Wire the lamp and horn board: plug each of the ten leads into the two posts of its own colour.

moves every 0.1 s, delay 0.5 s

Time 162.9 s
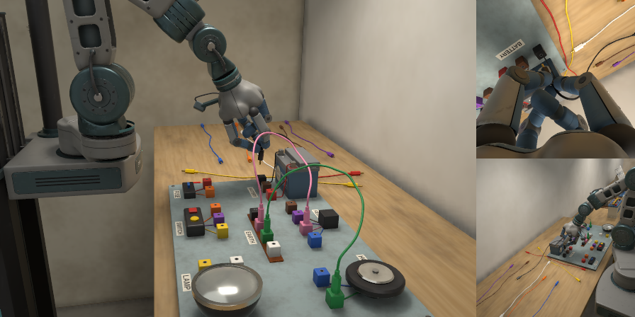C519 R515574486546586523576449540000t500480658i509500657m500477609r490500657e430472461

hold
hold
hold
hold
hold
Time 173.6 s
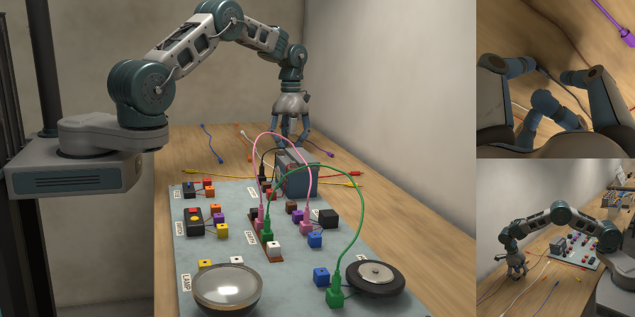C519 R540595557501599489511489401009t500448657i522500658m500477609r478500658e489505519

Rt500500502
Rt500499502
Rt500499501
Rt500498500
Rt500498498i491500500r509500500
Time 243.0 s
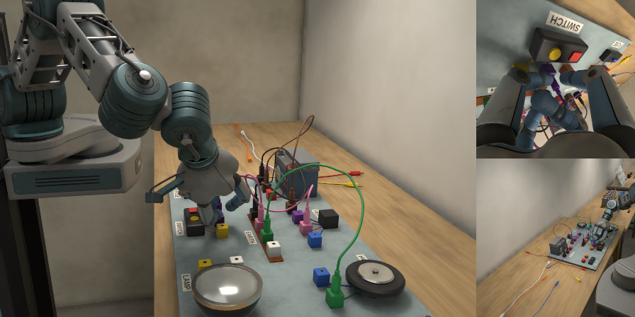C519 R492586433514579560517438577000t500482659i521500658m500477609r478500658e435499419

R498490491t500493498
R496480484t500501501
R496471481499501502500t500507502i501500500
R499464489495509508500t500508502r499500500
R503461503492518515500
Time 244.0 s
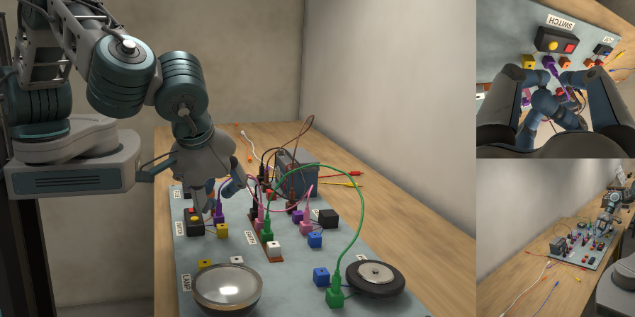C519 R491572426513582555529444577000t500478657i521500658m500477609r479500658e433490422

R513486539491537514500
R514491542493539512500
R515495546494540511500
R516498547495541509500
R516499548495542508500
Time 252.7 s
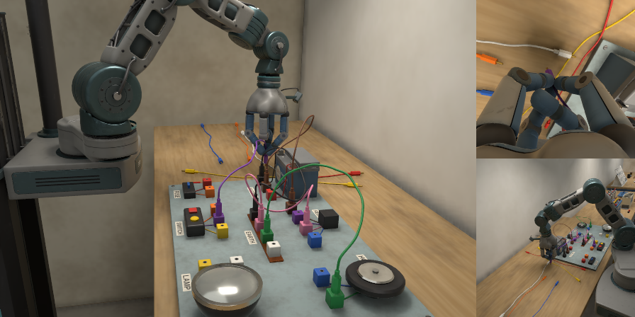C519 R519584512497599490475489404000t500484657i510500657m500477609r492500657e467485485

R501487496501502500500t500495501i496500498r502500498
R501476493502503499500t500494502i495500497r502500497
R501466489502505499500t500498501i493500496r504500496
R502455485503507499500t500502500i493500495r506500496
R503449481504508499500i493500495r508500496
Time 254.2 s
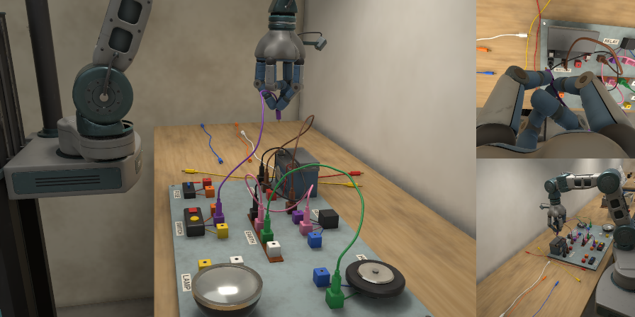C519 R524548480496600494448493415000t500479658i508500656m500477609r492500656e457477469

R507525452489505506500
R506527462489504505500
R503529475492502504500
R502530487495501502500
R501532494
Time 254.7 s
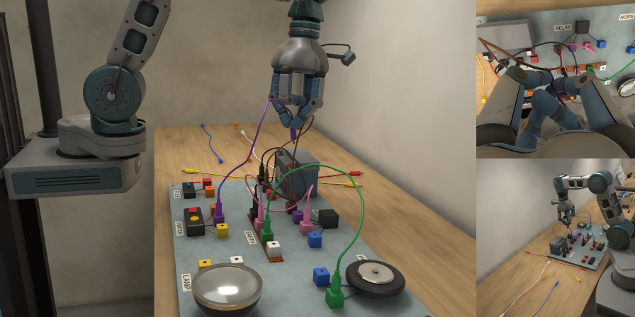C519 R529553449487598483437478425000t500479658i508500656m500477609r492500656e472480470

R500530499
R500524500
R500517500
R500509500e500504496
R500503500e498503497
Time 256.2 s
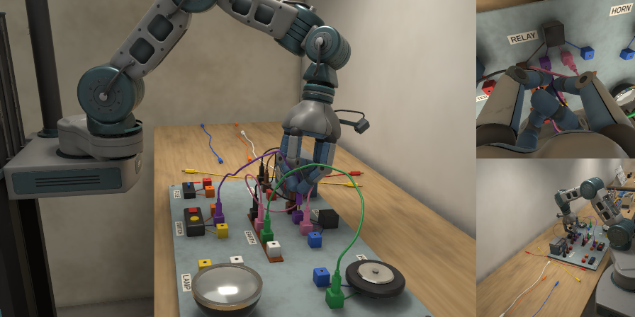C519 R530579436480594473436467431000t500479658i508500656m500477609r492500656e481489465

Rt500503498i498500501
Ri496500501r503500501
Ri494500500r504500500
Rt500499500i493500498r505500498
Rt500499501i493500496r507500496
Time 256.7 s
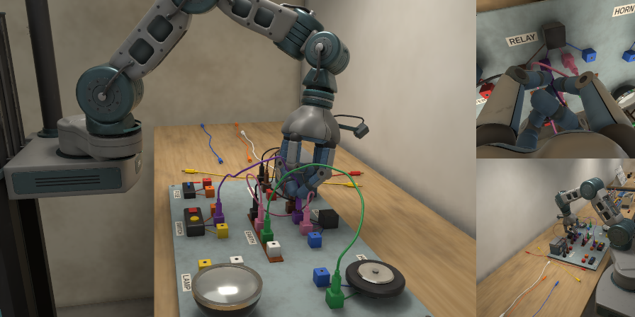C519 R530580436480594473436467431000t500479658i509500656m500477609r492500656e481489464

hold
R500502500499500500500
R501502501497500501500
R502502503496500502500
R502504503496499503500
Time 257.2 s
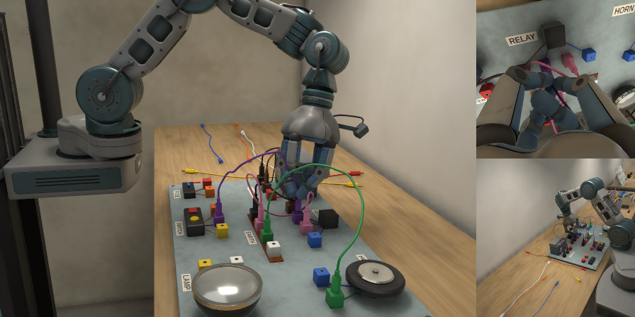C519 R530580436480594473436467431000t500481657i508500658m500477609r491500658e481489464

R501506503496499502500
R501510501497500501500
R500513501t500499500i499500497r501500497
R500515500i500500498r501500497
R500514500t500498501i500500497
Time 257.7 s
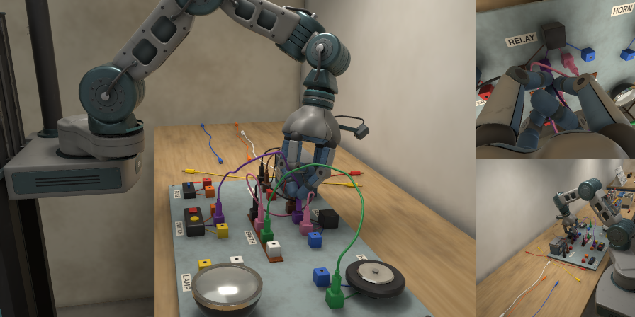C519 R530581436478592469437462433000t500481657i508500658m500477609r492500657e484491467

R500510500i496500496r504500496
Rt500500501i494500496r505500498
Rt500502500i491500497r506500500
hold
hold
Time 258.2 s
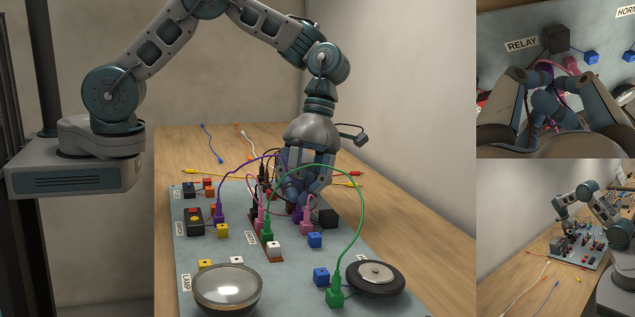C519 R530585437478591466436460434000t500479658i510500656m500477609r491500655e486492468

Rt500503498i496500500r500500501
Rt500504497i493500499
Rt500506496i490500498
Rt500506496i490500498r501500501
Rt500481499i509500500r491500500
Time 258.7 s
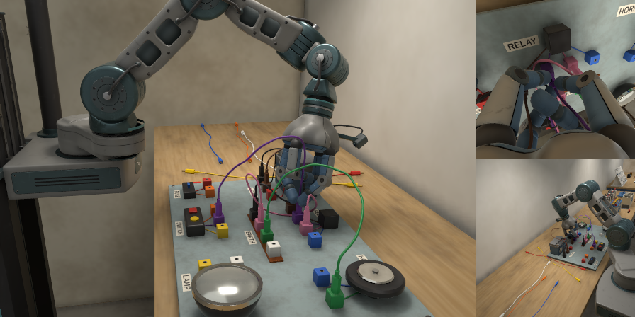C519 R530585437478592466436460434000t500478659i511500656m500477609r492500656e486492468

Rt500483498i509500500r491500500
Rt500481499i509500500r491500500
Rt500476500i509500499r491500499
Rt500483502r494500500
Rt500491502i504500500
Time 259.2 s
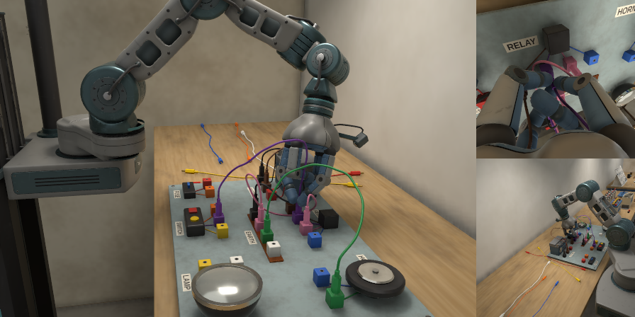C519 R530584436478592466436460434000t500478656i510500658m500477609r490500657e486492468

R500500499r499500501
Rr500500501
hold
hold
hold
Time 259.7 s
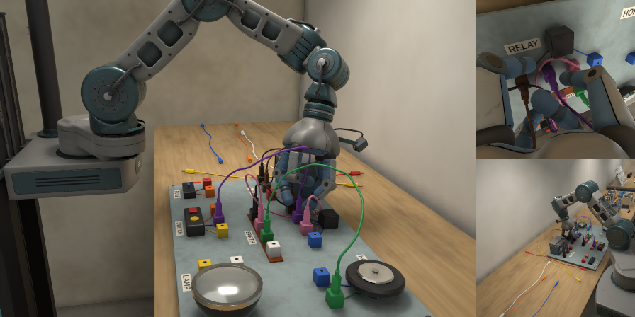C519 R530587437477591466437460434011t500447657i522500657m500477609r478500656e486493468

hold
hold
R502494503
R504486506
R507475510
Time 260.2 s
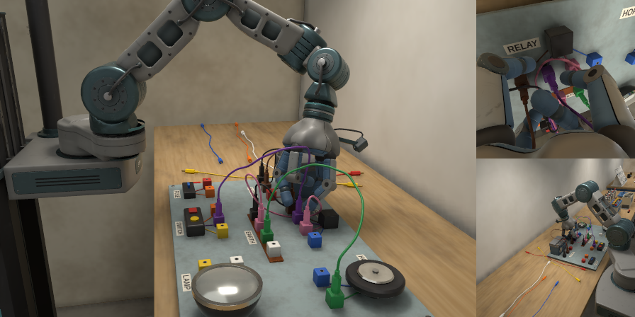C519 R530586437477591466437460434010t500448657i522500657m500477609r478500657e486493468

R509465512
R511454516500499500500
R512448518502496500500
R508448515507485501500
R501452510511473501500
R495460509513466501500
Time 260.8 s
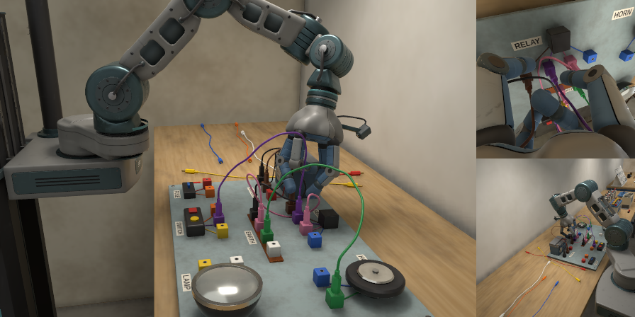C519 R533576440478592467437460433010t500448657i522500657m500477609r478500657e486490472

R491468513512462501500
R488478522510460502500
R483485531509459504500
R479492538508458505500
R478497544507457505500e462491493
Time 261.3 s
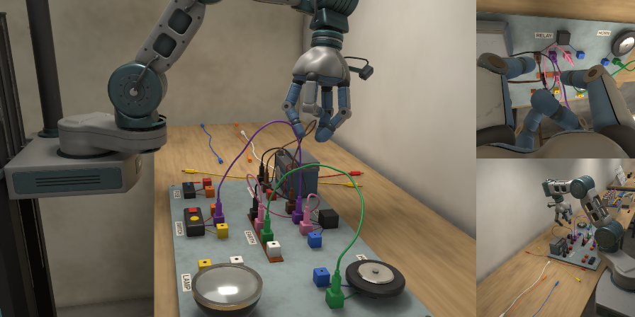C519 R536551447488596475464472411010t500448657i522500658m500477609r478500657e482482479

R476499546506457505500e465493492
R476500546505456505500
R476500547505456504500
R476500548506456504500
R476499547505456503500
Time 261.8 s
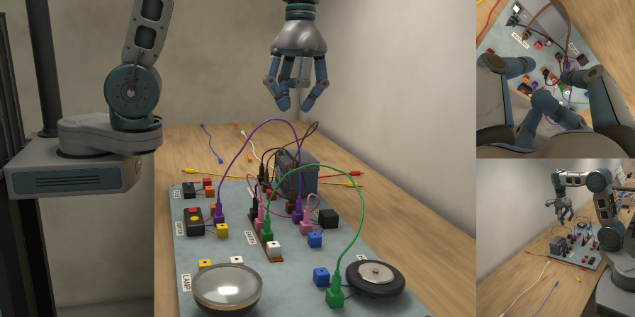C519 R527544465497599485539487409010t500448657i522500658m500477609r478500657e461474476

R477499547505456502500
R477499548505456502500
R476500547504456501500
R477503546504456501500
R477506546504456501500
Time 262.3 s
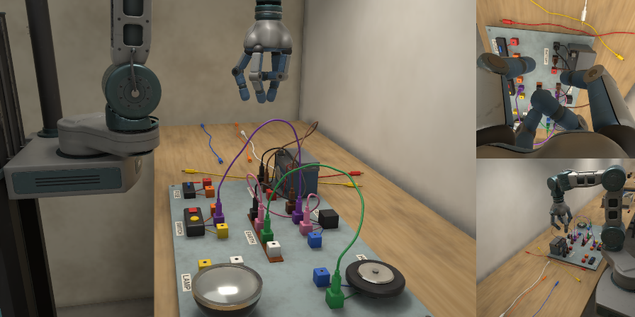C519 R514544490500600492594497466010t500448657i522500658m500477609r478500657e447472474

R478513544504456500500
R480522541504456500500
R482534538503456500500
R484544535503457500500
R485550532504458500500
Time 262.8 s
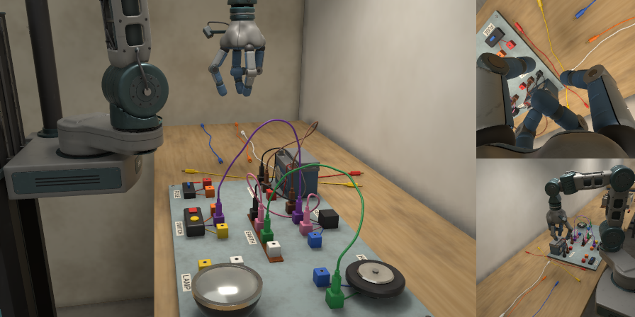C519 R502545515502600499589498546010t500448657i522500658m500477609r478500657e443472473

R486552528504460500500
R488548524503465500500
R490540519503472499500
R493528514503480499500
R496518509502487499500
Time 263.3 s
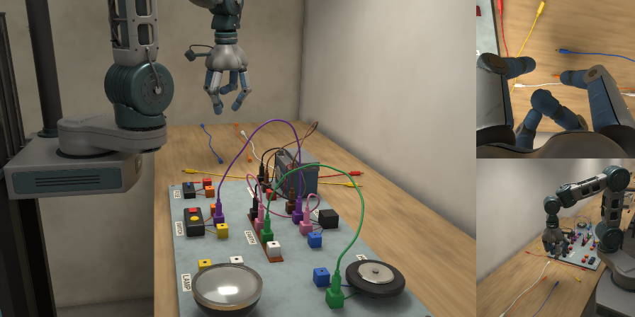C519 R492564534501600505529495596010t500448657i522500658m500477609r478500657e449472479

R499509505501494500500
hold
hold
hold
R500507500500500500500
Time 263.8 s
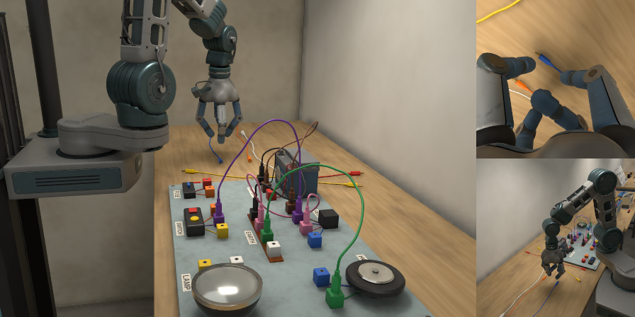C519 R487582544498600509482490598010t500448657i522500658m500477609r478500657e456474490

R500514500
R500520500500499500500
R499523499e509507510
R499521499
R499516499
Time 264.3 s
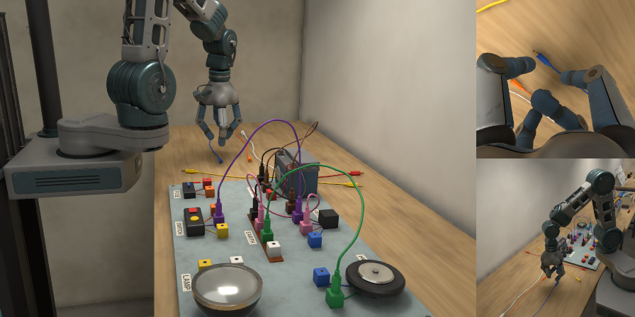C519 R487584544497600510480490598010t500448657i522500658m500477609r478500657e457474491

R500512500
R501510500
R501506500t500501501
hold
hold
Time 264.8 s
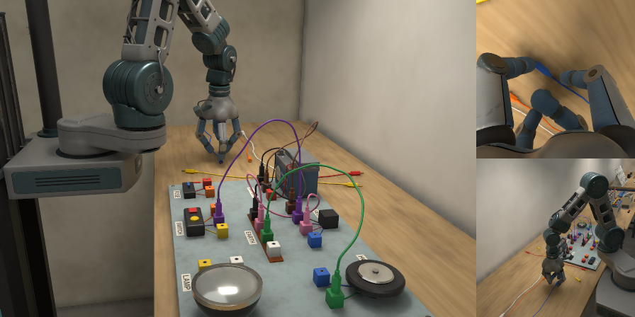C519 R487594544497600510479490597010t500448657i522500658m500477609r478500657e461477497

Rt500501501
Rt500500501i491500500r509500500
hold
Ri491500500r509500500
Rt500499500i491500498r509500499
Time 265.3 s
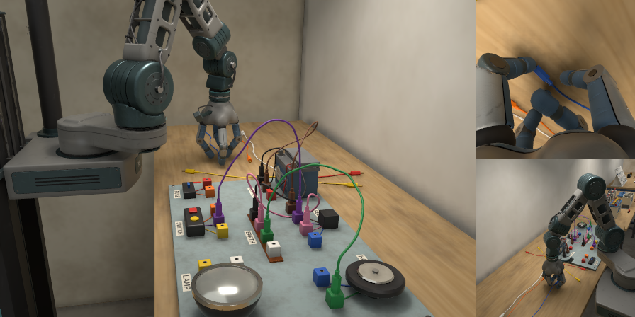C519 R487597544498600509480491597009t500449658i522500658m500477609r478500657e462477498

Rt500499499
hold
Rt500499499
Rr502500499
Ri497500499
Rt500500501
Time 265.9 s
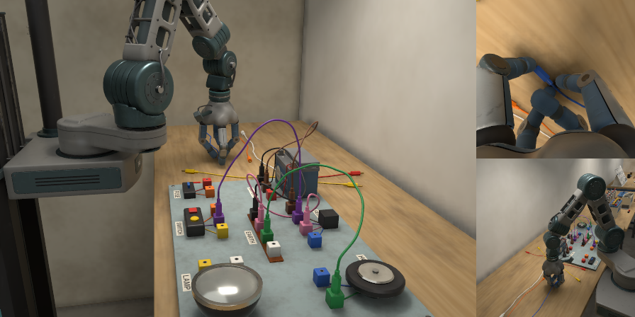C519 R487596544498600509480491597009t500449658i511500657m500477609r489500657e462477499

Rt500500502
Rt500501503
Rt500501503
hold
Rt500500501
Rt500500499
R499502501t500499497
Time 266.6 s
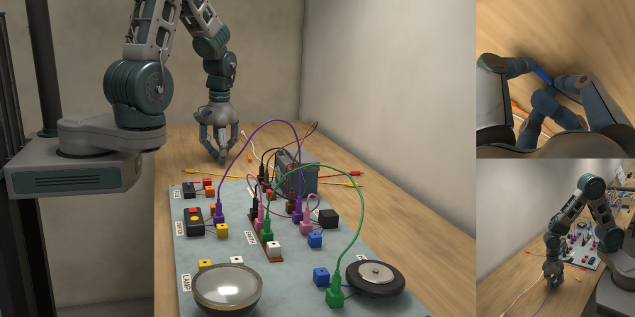C519 R487596544498600509480491597009t500449658i510500657m500477609r490500657e462477498

R499497501t500499495
R500489501t500499495
R500479500t500499498
R500474500t500500502
R500477500
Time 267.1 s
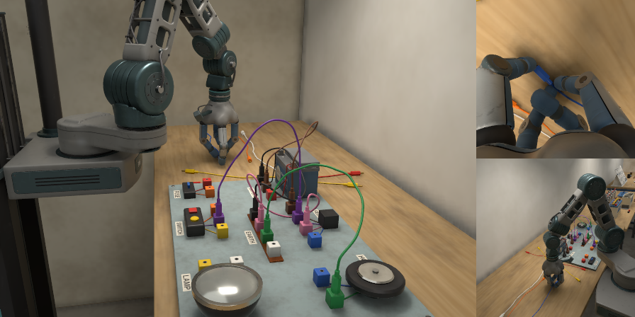C519 R487596544498600508480491598009t500449658i510500657m500477609r490500657e462477499

R500483500t500501503
R500491500
hold
hold
R500500500
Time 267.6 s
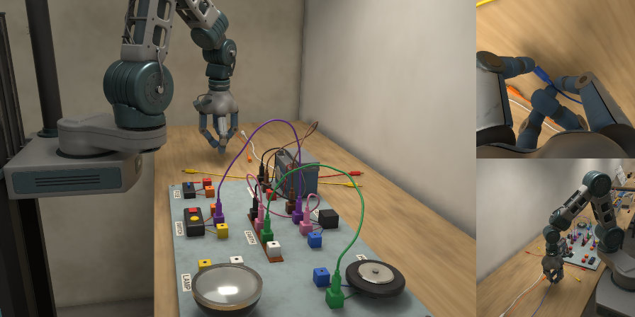C519 R487587544498599510479490597010t500448656i510500657m500477609r490500657e458475492

Rt500512500
Rt500519502
Rt500517503
Rt500520500
Rt500517498
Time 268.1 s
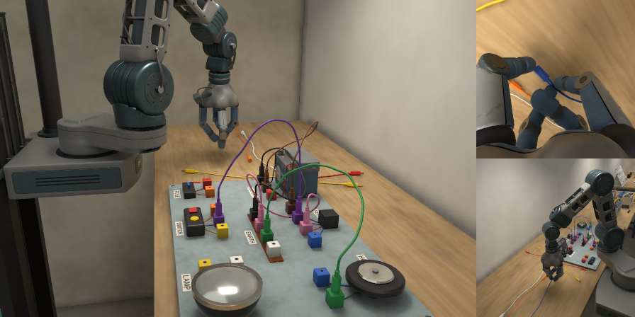C519 R487584544497600510479490597009t500448658i510500657m500477609r490500657e457474491

Rt500518495
Rt500517494
Rt500514494
Rt500506497
Rt500498500
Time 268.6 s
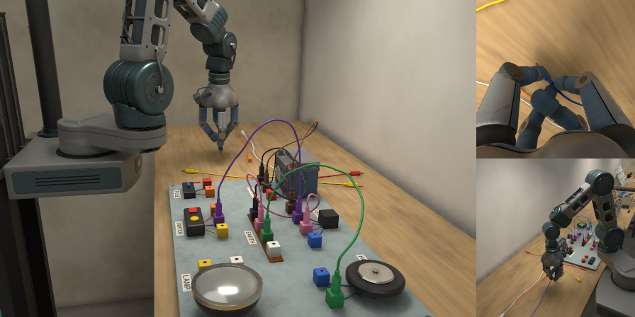C519 R487584544497600510479490597000t500475659i510500657m500477609r490500657e457474491

Rt500494502
Rt500494502
hold
hold
Rt500499500
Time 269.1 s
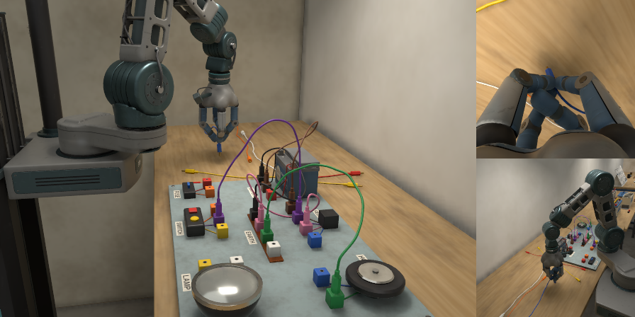C519 R487584544497600510479490597000t500487655i510500657m500477609r490500657e457474491

hold
hold
R502494500
R505486501499501500500
R509475501498503500500
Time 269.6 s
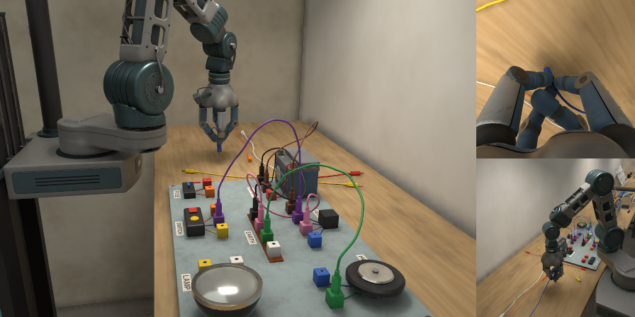C519 R487584544497600510479490597000t500481657i510500657m500477609r490500657e457474491

R512466502497505500500
R517456503496506499500
R521449503495507499500
R529449504496508499500
R538454505497508498500
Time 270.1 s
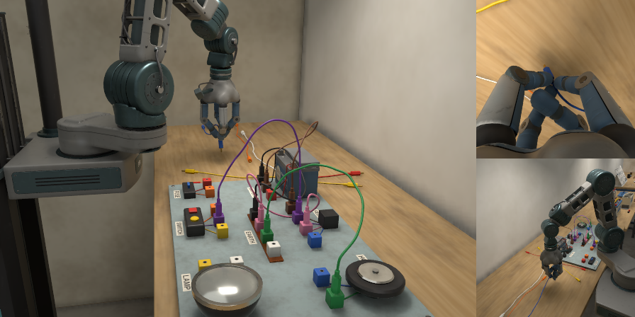C519 R489578544498600508481491598000t500480657i510500657m500477609r490500657e456474489

R547466506498508497500
R554477507499509496500
R559488508500509495500
R561495508501508495500
R561498507502507495500
